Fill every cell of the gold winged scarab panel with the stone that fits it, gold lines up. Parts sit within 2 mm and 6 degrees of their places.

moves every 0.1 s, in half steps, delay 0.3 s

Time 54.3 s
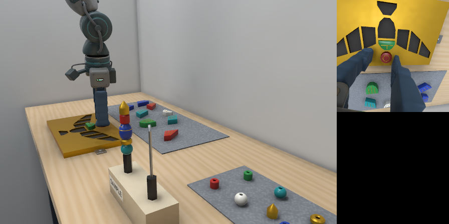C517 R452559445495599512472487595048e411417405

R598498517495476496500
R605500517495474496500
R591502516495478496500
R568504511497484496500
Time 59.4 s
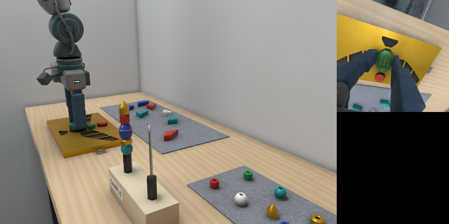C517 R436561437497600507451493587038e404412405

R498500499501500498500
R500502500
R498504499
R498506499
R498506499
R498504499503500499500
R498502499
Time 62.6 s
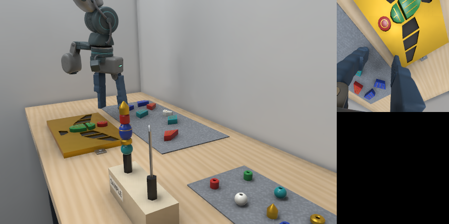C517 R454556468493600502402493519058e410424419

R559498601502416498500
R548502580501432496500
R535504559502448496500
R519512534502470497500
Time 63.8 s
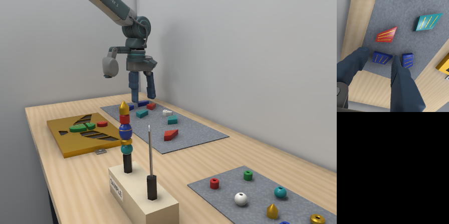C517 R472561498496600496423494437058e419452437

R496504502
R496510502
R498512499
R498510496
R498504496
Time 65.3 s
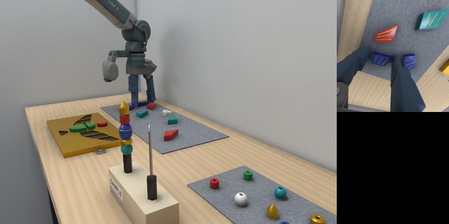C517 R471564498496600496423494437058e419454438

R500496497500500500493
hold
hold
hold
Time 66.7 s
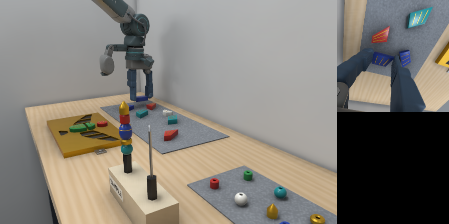C517 R470558496495600497413494452047e417448435

R464494438498610502500
R466496437498610500500
R465496439498610501500
R465498439500612500500
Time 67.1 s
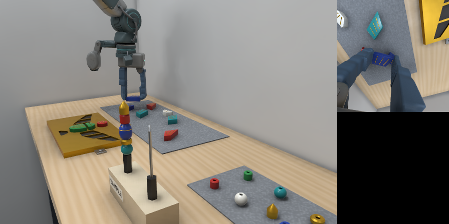C517 R463556484495600502404494528047e413433426

R466496439500612500500
R466496437498612499500
R464496436498610499500
R465498437498610500500
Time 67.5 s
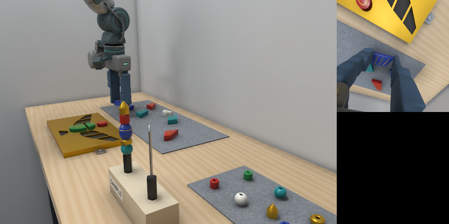C517 R456556472497600505451494587047e409424419

R465498437500610500500
R466498441500608500500
R469498445498604501500
R475500455498586501500
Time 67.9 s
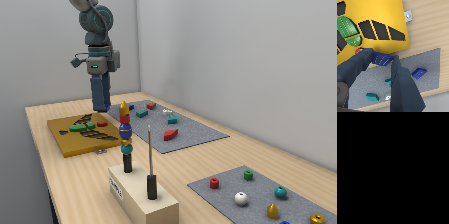C517 R449556460502600506525494597047e405417413

R481506466497566500500
R488514480498538499500
R492522490498518499500
R498522496500506500500
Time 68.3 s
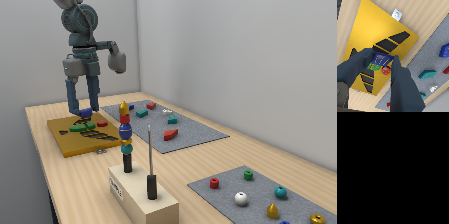C517 R444556450505600504579494560047e402413410

R498516499
hold
hold
hold
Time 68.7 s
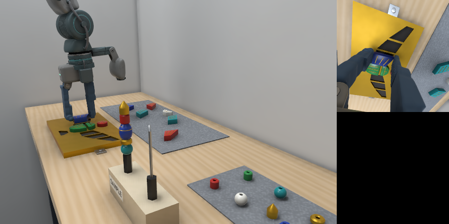C517 R443560448505600503587494550047e403415411

hold
R498500499
R498502499
R498504499
R499504497
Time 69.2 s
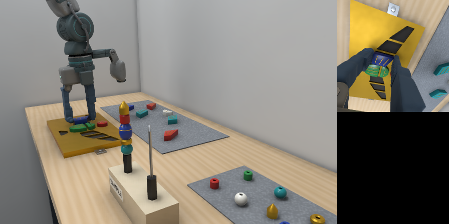C517 R443561448505600503587494550047e404416412

R499504497
R498504499
R498502499
R498502499
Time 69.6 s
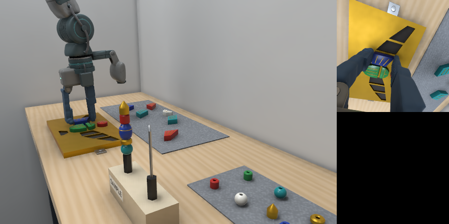C517 R443562448505600503587494550047e404416412

hold
hold
hold
R498498499500500500510
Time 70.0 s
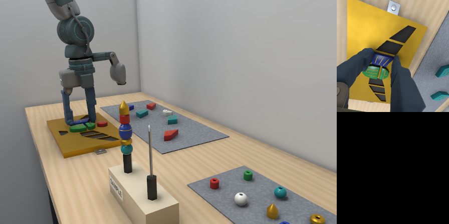C517 R443563448505600503587494550047e405417413

R498498499500500500505
hold
hold
hold
hold
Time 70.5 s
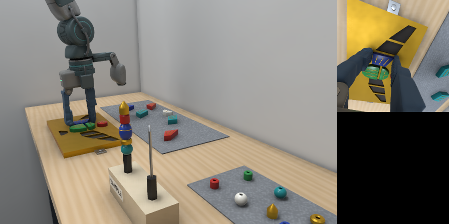C517 R443563448505600503587494550057e405417413

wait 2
R498490499
R500484500
R502474501
R502470501500498500500
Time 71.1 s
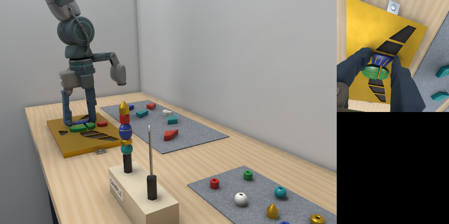C517 R443563448505600503587494550052e405417413

R502468505500490500500
R504474514500476500500
R509484528500450500500
R514494541500426500500
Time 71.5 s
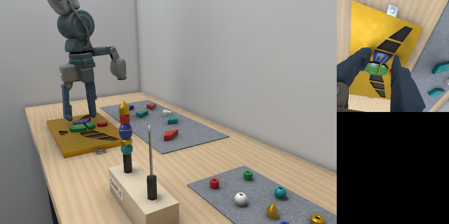C517 R443558448505600503585494552052e402414410

R518498556500406500500
R522498566500394500500
R524498570503386501500
R523498570503386501500
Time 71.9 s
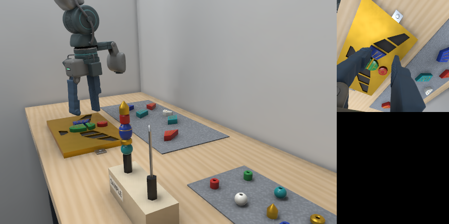C517 R446556456503600504553494585052e403416413

R523498571502386500500
R522498571502386500500
R523498571502384500500
R524498568502386501500
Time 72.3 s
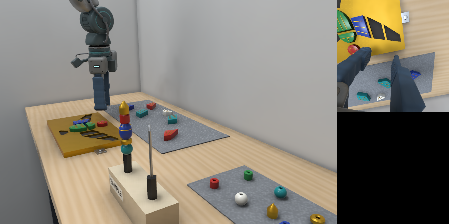C517 R451556471499600505477495597052e407423420

R524498566502388501500
R520498560501394501500
R516502549502412499500
R512506536502434499500
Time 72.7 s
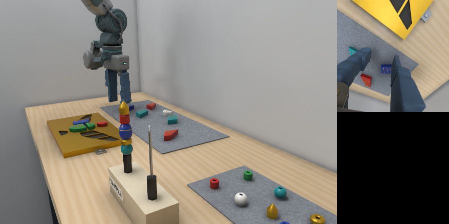C517 R456556485495600503415494552052e410432427

R506512519502460500500
R503518508500482500500
R500520500500494500500
R500516498
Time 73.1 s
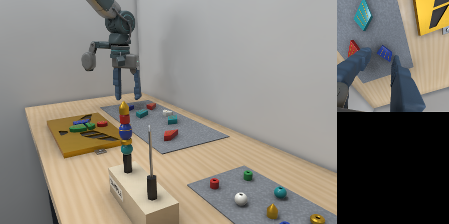C517 R459557493494600500400494505052e412439433

R500506498
hold
hold
R496500500
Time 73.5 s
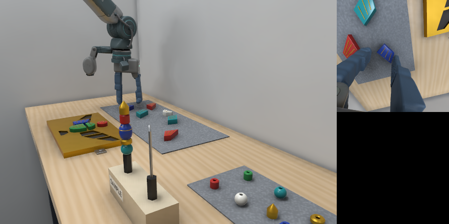C517 R459561493494600500400494502052e413441434

R496504500500502498500
R496510500
R498512498
R498510498
R500506498
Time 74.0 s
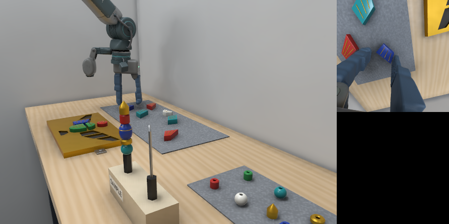C517 R459562494495600500400495503052e413442434

hold
hold
hold
hold
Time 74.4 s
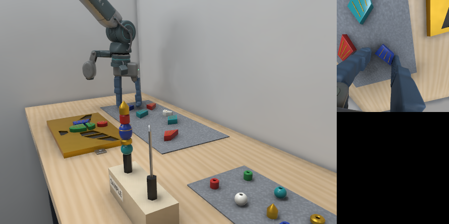C517 R459564494495600500400495503052e413443435

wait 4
R500496498502500500486
hold
hold
R498498496
R498498498500500500493
hold
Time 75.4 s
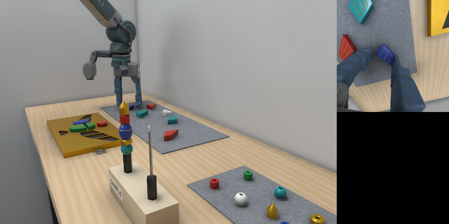C517 R459564494495600501400495503046e413442435

R498498498
hold
hold
R498492498
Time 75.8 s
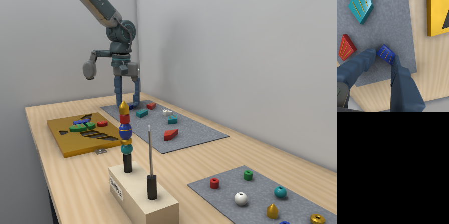C517 R459564494495600501400495503042e413442435

R498484496500502500500
R498472488500512500500
R497466474500524500500
R495462450500548500500
R491466427500570502500
R489476402500592502500
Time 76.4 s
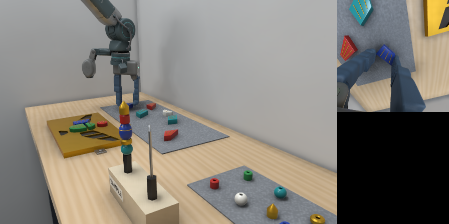C517 R458561492495600501401495509042e412439432

R490488385500604500500
R487494376498610501500
R487496374498610501500
R486496375500610500500
